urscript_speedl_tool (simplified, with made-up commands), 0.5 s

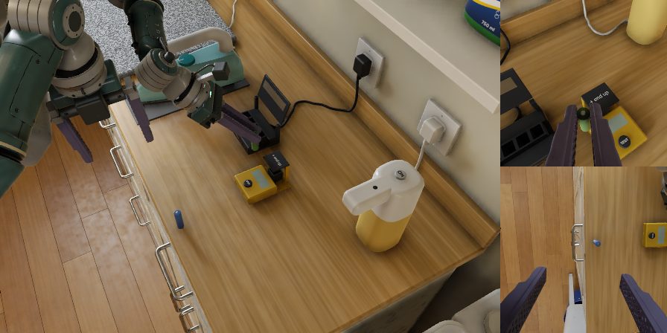R -202 491 440, 5 99 12, 93 -9 35, 80. L -3 658 612, 72 69 -1, -2 0 -100, 13. Camera 774, -1 78 63, 100 2 0

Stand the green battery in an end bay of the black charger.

right: speedl(in_tool([0.000, 0.000, 0.000, 0.00, 0.00, 0.00]), a=5)
right: rq_move(0)
left: speedl(in_tool([-0.031, -0.136, 0.063, 0.25, -0.01, -0.23]), a=5)
left: rq_move(255)
